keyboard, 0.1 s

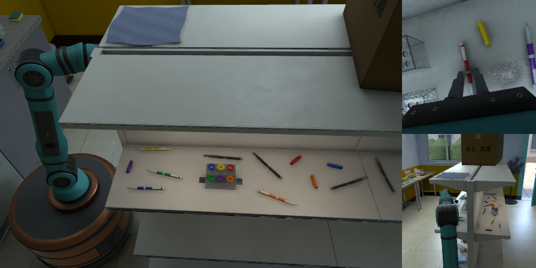R -102 906 979, -3 94 -34, -100 -1 8, 24. Base. Camera 923, -3 74 67, 100 4 0

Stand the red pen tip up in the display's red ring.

> x15
